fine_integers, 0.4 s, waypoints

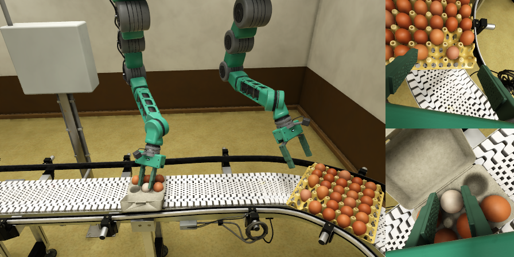R 323 -217 51, 53 -23 -82, -40 -91 -1, 36. L 329 387 167, 49 36 -79, 60 -80 0, 104. Base. Camera 1115 -31 775, -86 1 -50, 3 100 -3
32301,-21738,5110,28223,-5972,8983,3618,32927,38698,16665,-26551,-8775,-9045,10400,0,0,0

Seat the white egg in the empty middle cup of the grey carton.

32011,-21581,7647,28224,-5973,8990,5118,36102,39576,14002,-25491,-10768,-8612,6400,-1,0,0
